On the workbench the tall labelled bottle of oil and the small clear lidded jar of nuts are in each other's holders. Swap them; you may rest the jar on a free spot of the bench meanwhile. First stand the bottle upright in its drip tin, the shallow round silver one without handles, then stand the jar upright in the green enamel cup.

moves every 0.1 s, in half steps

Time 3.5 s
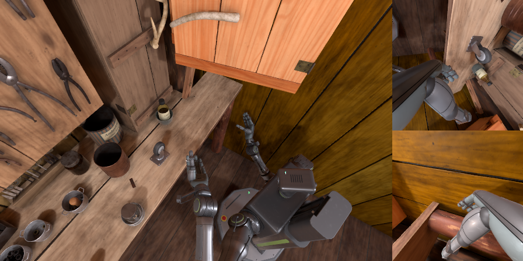C558 R594809470430449550559497580114t518487647i525624648m505625649r485625645l467623622e660885369 L496712348485473595508404474098t518502648i525387649m505387649r485386645l467385626e511713208

L502498499
R503498500
hold
hold
R506496500 L504496499
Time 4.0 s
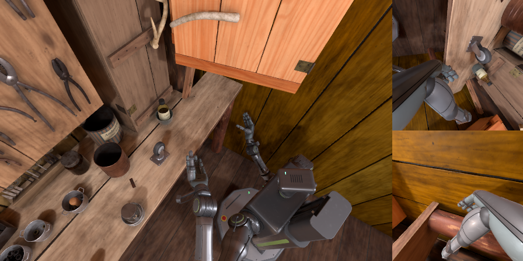C558 R594809470430449550559497581114t518487647i525624648m505625649r485625645l467623622e660885369 L495712348485473595508404474098t518502648i525387649m505387649r485386645l467385626e511713208

hold
hold
hold
L504498499
L504496499
R503492500e497494500 L504492499e506488500
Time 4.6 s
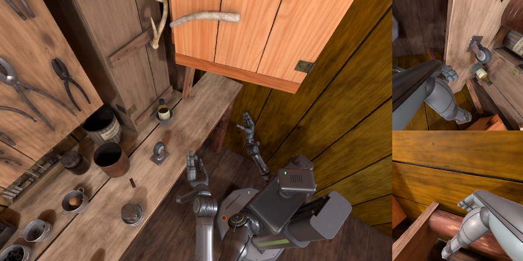C558 R595809470430449550559497581114t518487647i525624648m505625649r485625645l467623622e660885370 L496711348485473595508404474098t518502648i525387649m505387649r485386645l467385626e512712208

R503484500e497486500 L503484500e506480500
R502476499e497476500 L503476500e503474500
R502468499e499468498 L503468500e501466502
R502462499e499460498 L504460499e500460500
R503454500e498454501 L504452499e501452502
